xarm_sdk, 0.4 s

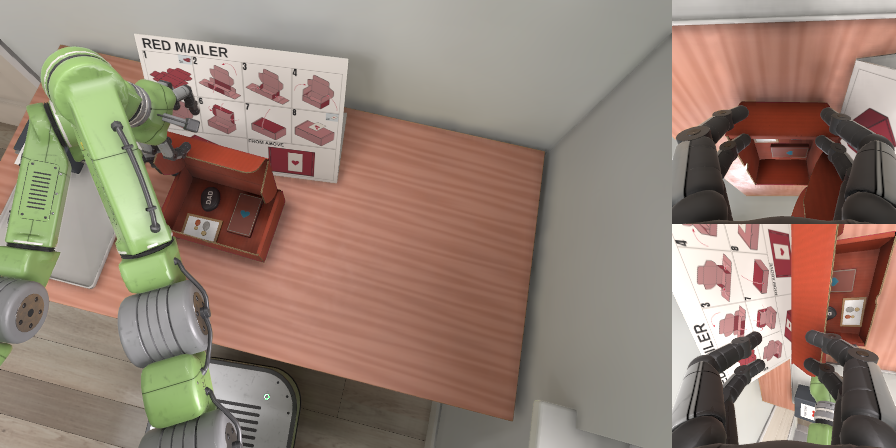R 635 11 288, 35 -5 -94, -93 12 -35, 48, tips 18 -32 146, 18 32 147, -18 32 147, -18 -32 146. L 579 115 78, -5 -36 -93, 99 -14 0, 80, tips 19 48 146, 18 -48 147, -18 -49 146, -18 47 146. Base. Camera 289 -316 981, 29 4 -96, 15 -99 1
right.set_servo_cartesian([635.1, 10.7, 287.6, -159.6, -0.1, -97.4])
right.set_gripper_position(323)
right.move_thumb(18.4, -31.8, 146.4)
right.move_index(18.4, 32.1, 146.6)
right.move_middle(-18.4, 31.7, 146.7)
right.move_ring(-18.4, -31.6, 146.4)
left.set_servo_cartesian([578.7, 115.4, 78.2, 179.7, 21.0, 82.0])
left.set_gripper_position(541)
left.move_thumb(18.7, 48.3, 146.3)
left.move_index(18.4, -47.9, 146.7)
left.move_middle(-18.4, -48.5, 146.3)
left.move_ring(-18.4, 47.4, 146.3)
base.move(0.0, 0.0, 0.0)

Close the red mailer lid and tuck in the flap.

right.set_servo_cartesian([646.8, 10.5, 274.0, -170.2, 0.2, -97.4])
right.set_gripper_position(322)
right.move_thumb(18.4, -31.6, 146.4)
right.move_index(18.4, 31.8, 146.5)
right.move_middle(-18.4, 31.9, 146.7)
right.move_ring(-18.4, -31.9, 146.4)
left.set_servo_cartesian([577.0, 115.3, 64.3, 180.6, 19.8, 82.8])
left.set_gripper_position(543)
left.move_index(18.4, -48.5, 146.6)
left.move_middle(-18.4, -38.6, 147.4)
left.move_ring(-18.4, 52.1, 147.3)
